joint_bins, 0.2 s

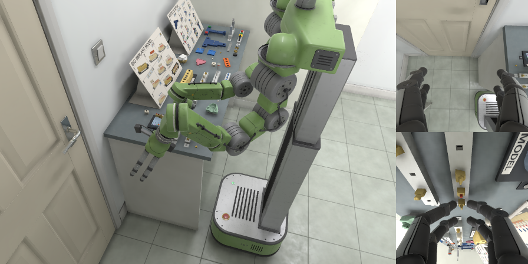R joints -30 1 40 57 94 145 145, 469 -97 40, 0 -50 -87, 100 0 0, 17, tips 18 -17 146, 18 17 146, -18 17 146, -18 -17 146. L joints 47 -11 74 77 128 165 163, 443 460 298, 46 0 -89, 0 -100 0, 126, tips 18 74 147, 18 -74 147, -18 -74 147, -18 74 147. Torso joints 737. Base. Camera 134 1037 1085, 16 -68 -71, -97 -26 3

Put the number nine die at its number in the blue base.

128 128 128 128 128 128 128 33 128 130 128 128 126 128 128 127 128 128 129 128 128 128 128 128 128 128 128 255 128 128 128 128 128 128 128 128 128 128 128 128 128 128 128 128
